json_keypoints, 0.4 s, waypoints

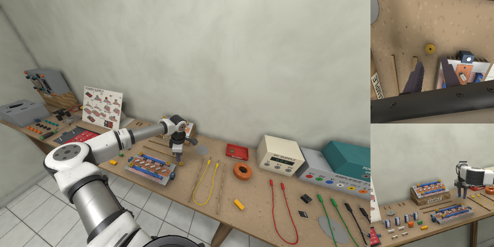R 695 -101 80, 0 1 -100, -95 31 0, 34. Base. Camera 255 -22 630, 78 -21 -59, -25 -97 0
{"arm": {"points": [694.7, -102.6, 200.0, 720.4, -109.8, 79.9, 668.8, -93.0, 80.1]}, "base": [0.0, 0.0, 0.000]}

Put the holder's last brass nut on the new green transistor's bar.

{"arm": {"points": [692.6, -113.9, 140.1, 719.0, -118.2, 20.0, 665.6, -107.8, 20.2]}, "base": [0.0, 0.1, 0.000]}
